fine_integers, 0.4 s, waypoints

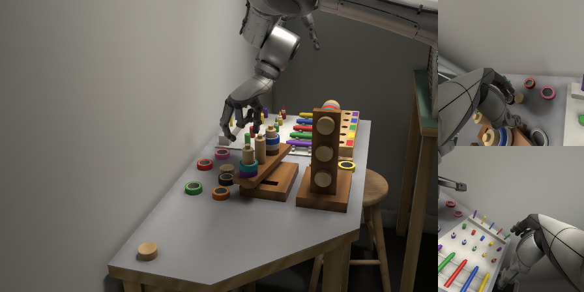R 547 -294 244, 0 0 -100, 100 0 0, 104, tips 9 -10 133, 25 112 135, 7 113 135, -11 113 131. L 624 12 98, 0 -1 -100, -68 -73 1, 53, tips 13 -16 134, 25 -85 135, 7 -85 136, -11 -44 69. Base. Camera 317 1044 558, 31 -85 -42, -95 -32 -5
54706,-29401,24439,-22192,-22196,13,10370,876,-996,13307,2489,11223,13492,653,11267,13535,-1139,11307,13135,62422,1213,9752,29172,-11482,-41,5293,1293,-1626,13426,2544,-8545,13549,661,-8533,13571,-1059,-4355,6877,0,0,0

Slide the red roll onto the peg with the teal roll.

54638,-29333,24500,-22188,-22199,6,10370,877,-993,13309,2491,11221,13493,654,11266,13535,-1140,11305,13136,72689,3488,3488,30334,-8221,2,5352,1283,-1580,13423,2591,-8475,13552,657,-8506,13569,-1059,-4392,7036,5,-3,-4
